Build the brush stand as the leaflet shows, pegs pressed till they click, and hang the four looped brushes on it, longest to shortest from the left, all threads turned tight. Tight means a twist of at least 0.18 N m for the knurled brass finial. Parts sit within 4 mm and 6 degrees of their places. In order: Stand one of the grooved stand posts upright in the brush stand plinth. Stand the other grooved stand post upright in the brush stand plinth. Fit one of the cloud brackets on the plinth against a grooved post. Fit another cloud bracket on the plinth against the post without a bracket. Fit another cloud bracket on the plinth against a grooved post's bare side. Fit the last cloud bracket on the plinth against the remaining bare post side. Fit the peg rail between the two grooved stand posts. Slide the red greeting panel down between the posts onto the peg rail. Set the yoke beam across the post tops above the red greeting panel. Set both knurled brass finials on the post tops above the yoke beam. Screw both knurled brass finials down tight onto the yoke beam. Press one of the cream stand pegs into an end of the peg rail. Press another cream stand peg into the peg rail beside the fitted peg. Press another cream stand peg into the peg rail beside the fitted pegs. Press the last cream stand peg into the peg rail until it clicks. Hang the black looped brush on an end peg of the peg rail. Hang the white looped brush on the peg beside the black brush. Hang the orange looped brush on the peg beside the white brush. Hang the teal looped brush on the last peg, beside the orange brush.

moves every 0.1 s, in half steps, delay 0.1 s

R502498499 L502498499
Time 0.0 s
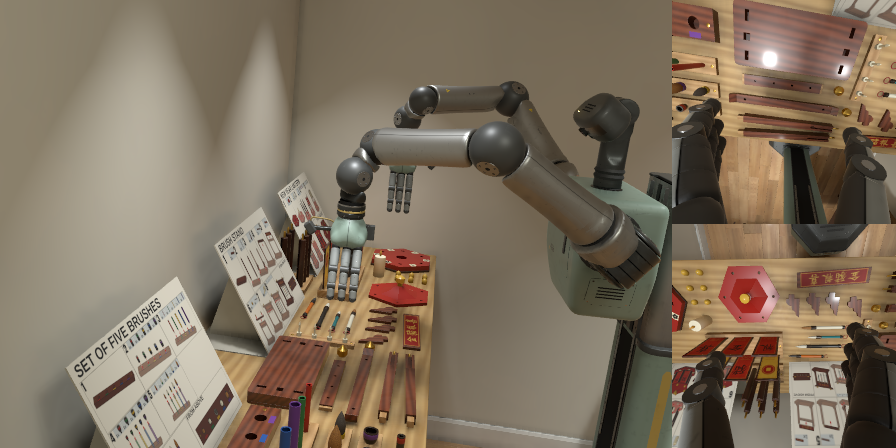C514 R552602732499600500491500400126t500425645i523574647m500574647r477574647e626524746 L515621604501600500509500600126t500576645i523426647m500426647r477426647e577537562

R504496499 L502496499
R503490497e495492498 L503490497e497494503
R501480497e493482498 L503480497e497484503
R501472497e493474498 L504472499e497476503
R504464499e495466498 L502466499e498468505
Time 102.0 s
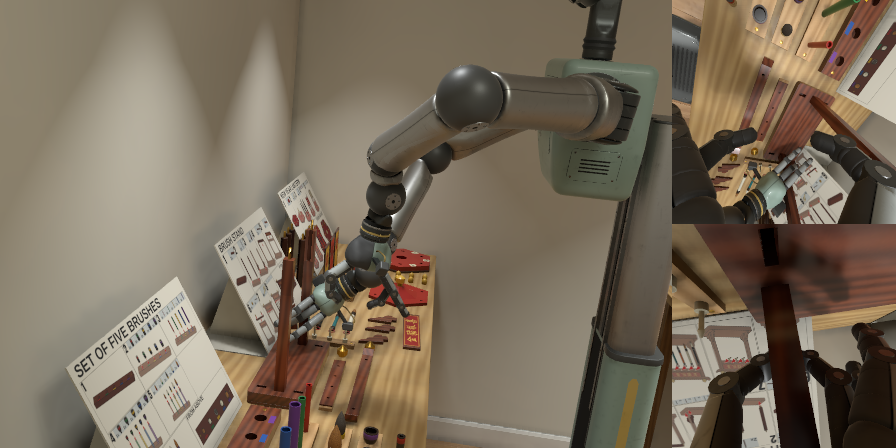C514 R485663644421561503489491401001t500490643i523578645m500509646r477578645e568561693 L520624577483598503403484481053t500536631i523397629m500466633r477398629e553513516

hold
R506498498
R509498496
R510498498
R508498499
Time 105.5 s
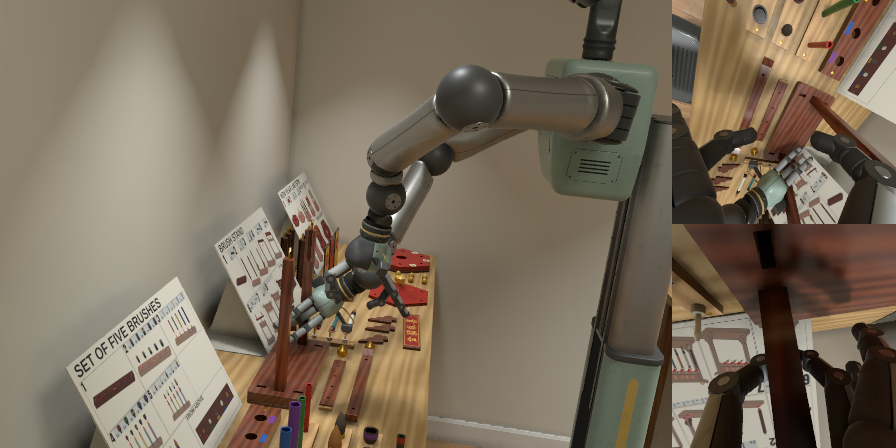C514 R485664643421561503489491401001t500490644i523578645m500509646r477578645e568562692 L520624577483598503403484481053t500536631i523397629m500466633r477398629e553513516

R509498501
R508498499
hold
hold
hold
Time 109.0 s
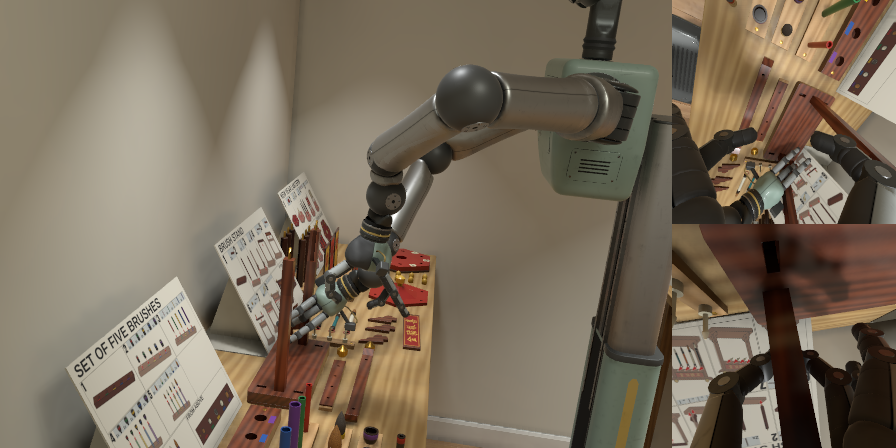C514 R487663644421561503489490401001t500490644i523578645m500509646r477578645e568561694 L520623577483598503403484481053t500536631i523397629m500466633r477398629e553513516

R496498501
R495498498
R493498498
R493498498
R495498498
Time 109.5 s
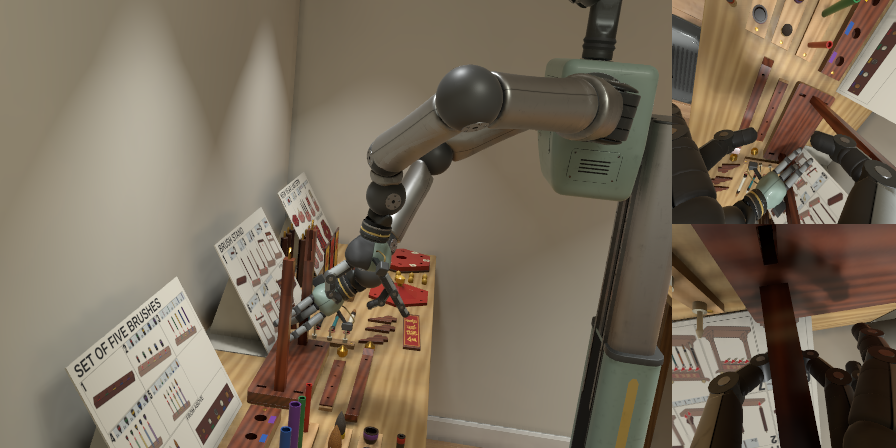C514 R485663644421561503489490401001t500490644i523578645m500509646r477578645e568562693 L520624577483598503403484481053t500536631i523397629m500466633r477398629e553513516

R496498500
R499498503
R504498505
R507498508
R508498505
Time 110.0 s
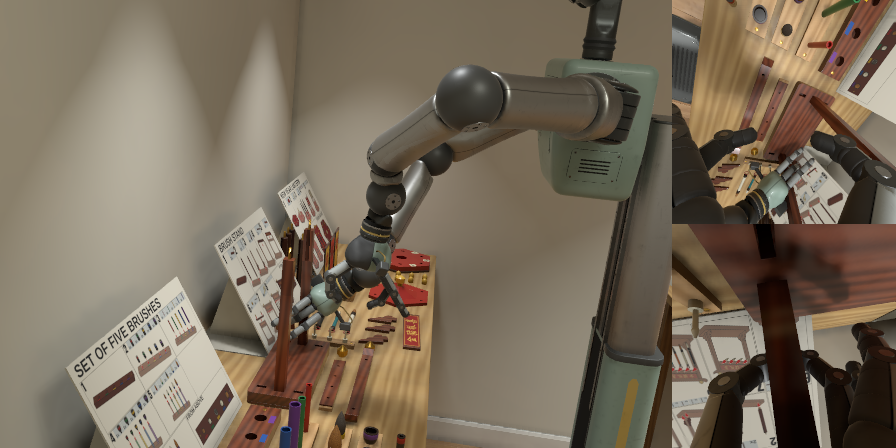C514 R484663644421561503489490401001t500490644i523578645m500509646r477578645e568562692 L520624577483598503403484481053t500536631i523397629m500466633r477398629e553513516

R509498501
R509498496
R509500496
R510498498
R509498501
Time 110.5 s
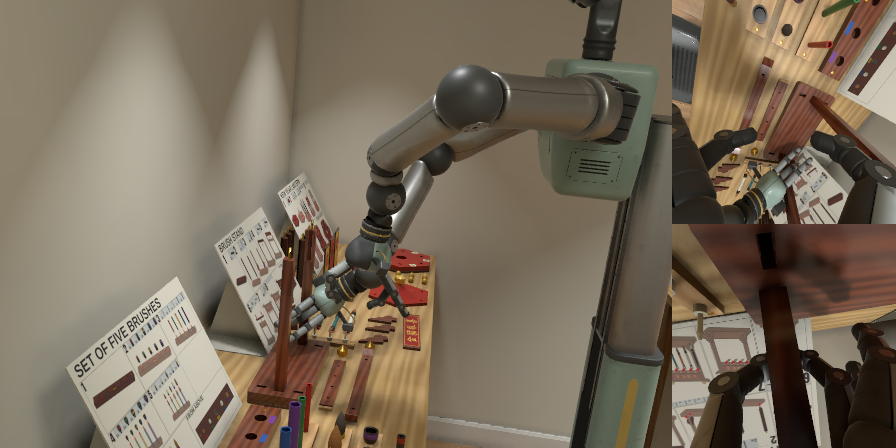C514 R486664643421561503489490401001t500490644i523578645m500509646r477578645e568562693 L520624577483598503403484481053t500536631i523397629m500466633r477398629e553513516

R506498504
hold
hold
R504498500
hold
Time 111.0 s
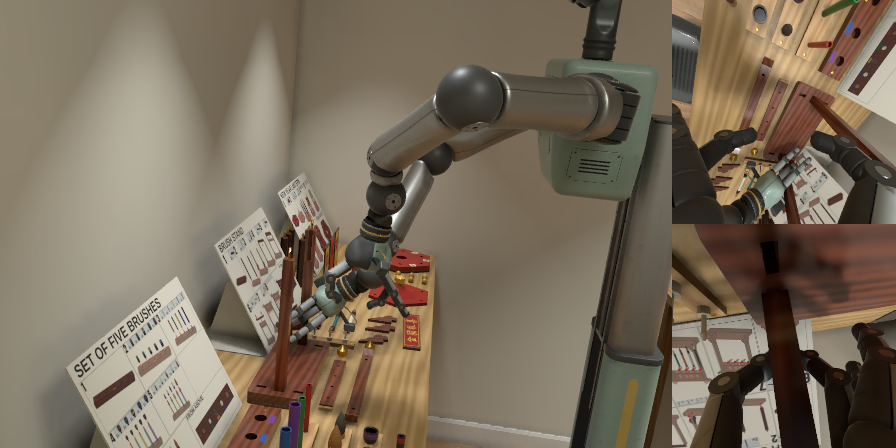C514 R486664644421561503489490401001t500490644i523578645m500509646r477578645e569562694 L520623577483598503403484481053t500536631i523397629m500466633r477398629e553513516

R503498501
hold
hold
R496492501
R493486503
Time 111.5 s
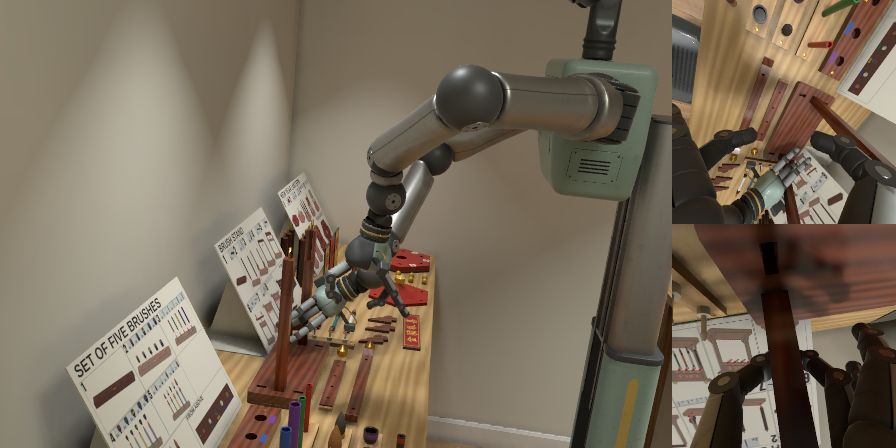C514 R486664643421561503489490401001t500490644i523578645m500509646r477578645e569562694 L520624577483598503403484481053t500536631i523397629m500466633r477398629e553513516

R495486504
hold
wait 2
R504498499
R509498495
R511500494
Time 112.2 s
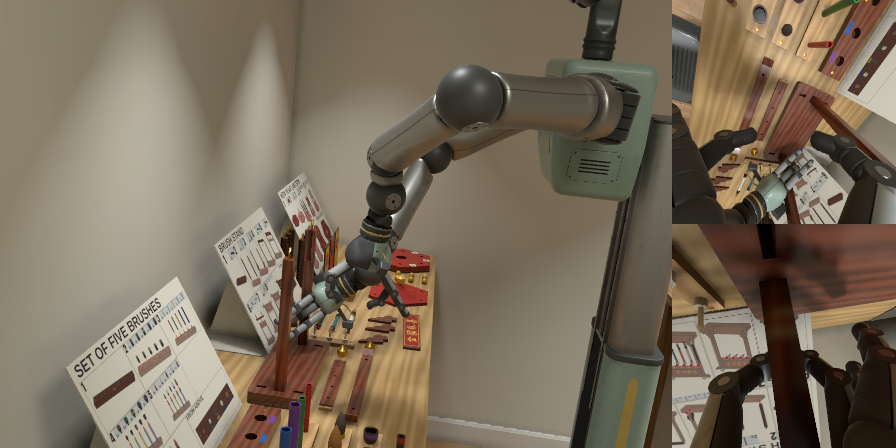C514 R485662644421561503489490401001t500490644i523578645m500509646r477578645e568561694 L520623577483598503403484481053t500536631i523397629m500466633r477398629e553513516

R509498496
R507498497
hold
hold
R503498503
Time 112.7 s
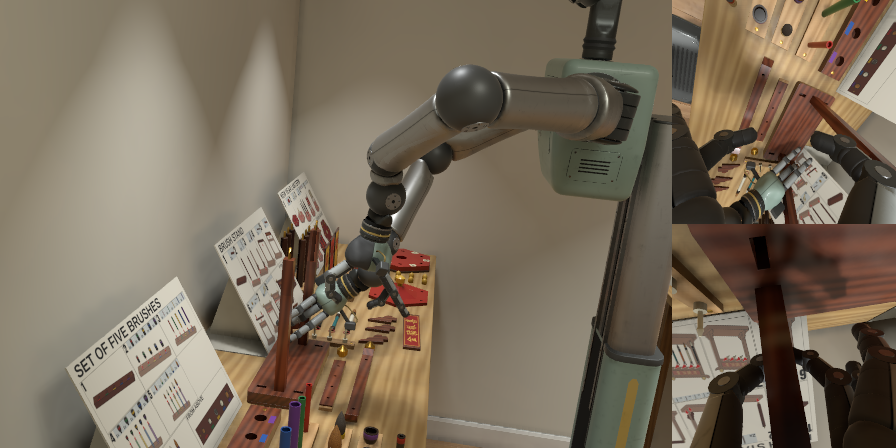C514 R487662642421561503489490401001t500490644i523578645m500509646r477578645e568561694 L520623577483598503403484481053t500536631i523397629m500466633r477398629e553513516

R504498505
R503498507
R503498507
R503498507
R504498509
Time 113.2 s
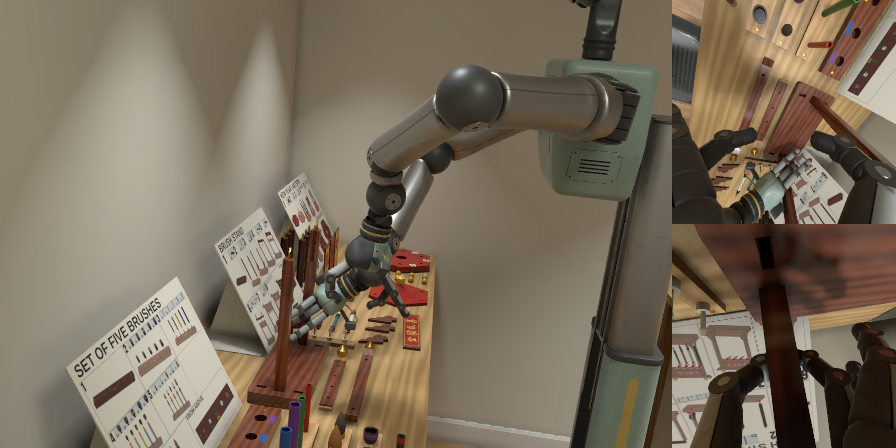C514 R487662643421561503489490401001t500490644i523578645m500509646r477578645e568561695 L520624577483598503403484481053t500536631i523397629m500466633r477398629e553513516

R504498509
hold
R502498499
R500498496
R500498494
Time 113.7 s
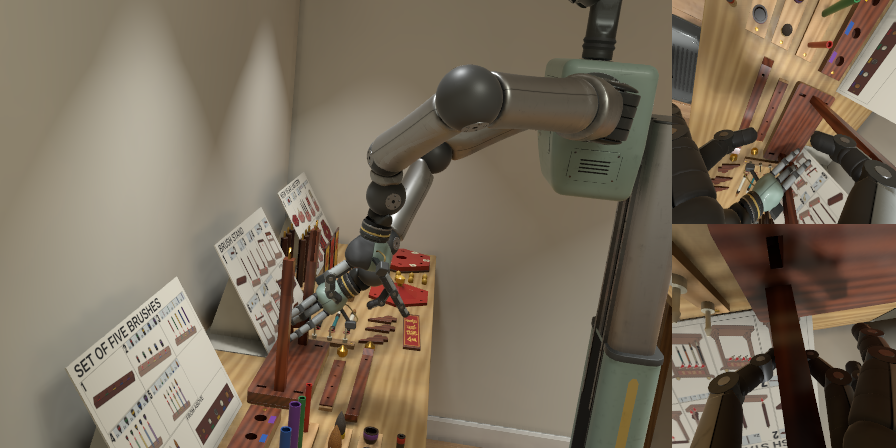C514 R487662644421561503489490401001t500490644i523578645m500509646r477578645e568561695 L520623577483598503403484481053t500536631i523397629m500466633r477398629e553513516

R500498494
R500498494
R499498498
R497498503
R495498508
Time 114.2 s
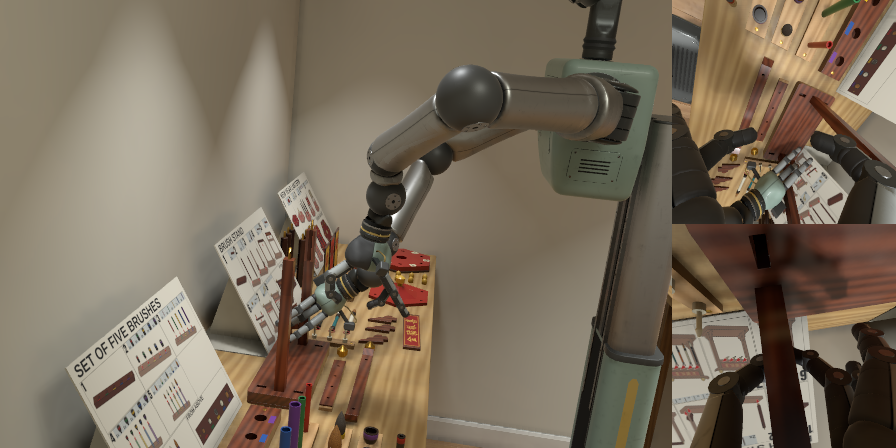C514 R486662642421561503489490401001t500490644i523578645m500509646r477578645e568562694 L520624577483598503403484481053t500536631i523397629m500466633r477398629e553513516

R493498509
R493498511
R495498508
R496498506
R498498501
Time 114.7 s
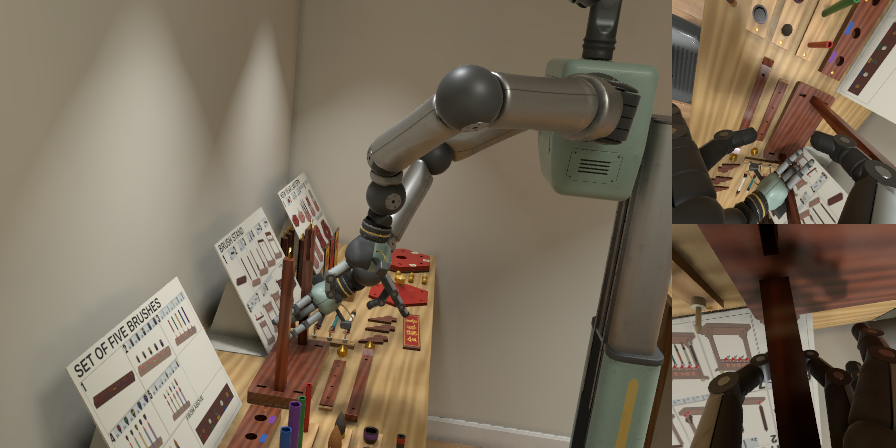C514 R484663644421561503489490401001t500490644i523578645m500509646r477578645e568562694 L520624577483598503403484481053t500536631i523397629m500466633r477398629e553513516

R501500497
R506500493
R509498495
R511498500
R511498507
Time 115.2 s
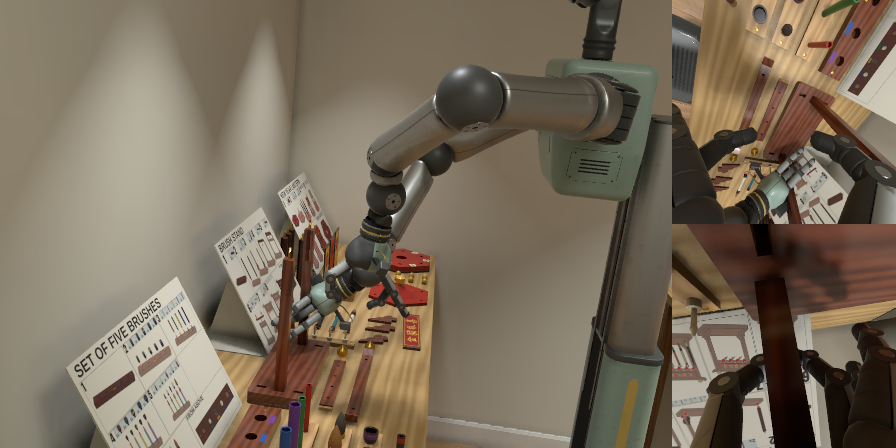C514 R484663643421561503489490401001t500490644i523578645m500509646r477578645e569562693 L520624577483598503403484481053t500536631i523397629m500466633r477398629e553513516

R511498507
R511498502
R510498498
R508498499
hold
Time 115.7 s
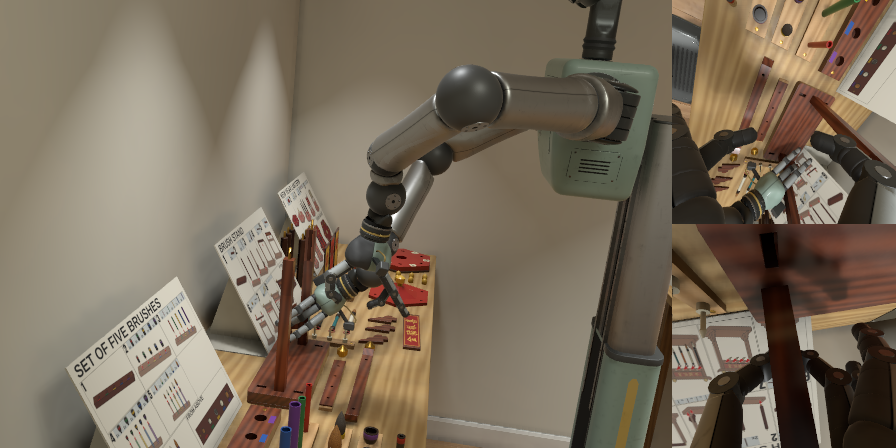C514 R486663644421561503489490401001t500490644i523578645m500509646r477578645e569562694 L520623577483598503403484481053t500536631i523397629m500466633r477398629e553513516

hold
hold
hold
R498492501
R494486500501498502500
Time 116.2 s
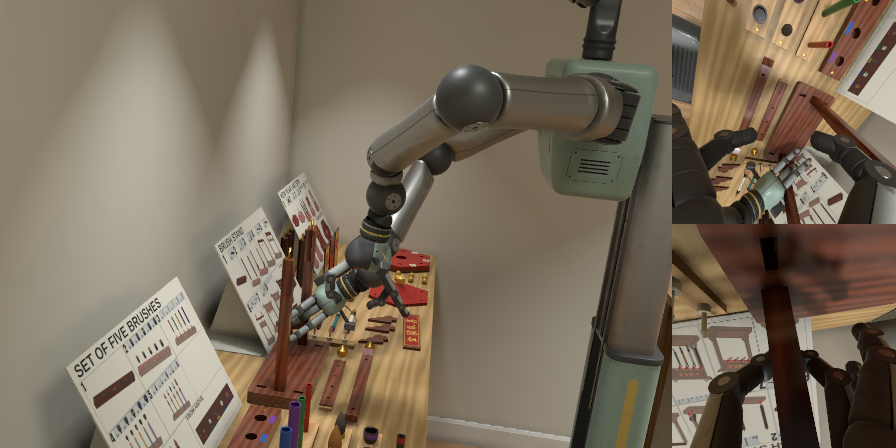C514 R486663644421561503489490401001t500490644i523578645m500509646r477578645e569562695 L520624577483598503403484481053t500536631i523397629m500466633r477398629e553513516

R494488502
R499494503500500500500
hold
hold
R503510501
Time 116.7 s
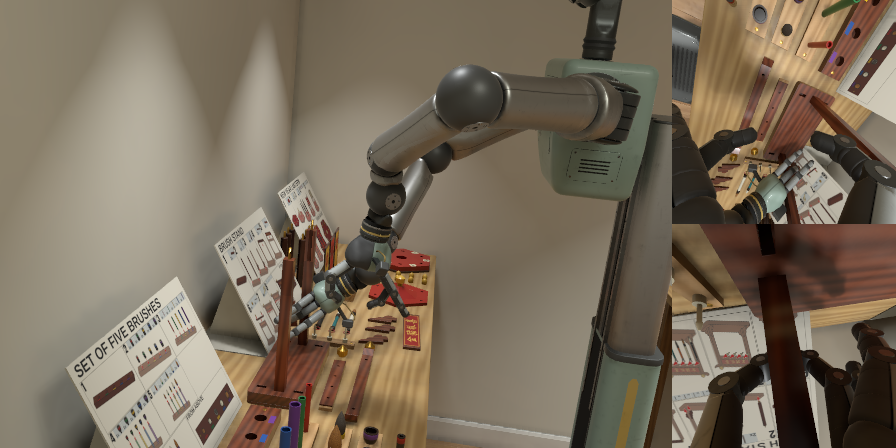C514 R485661644421561502490491401001t500490644i523578645m500509646r477578645e568561695 L520624577483598503403484481053t500536631i523397629m500466633r477398629e553513516

R503520501
R504516500
hold
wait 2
R503498503
R508500503
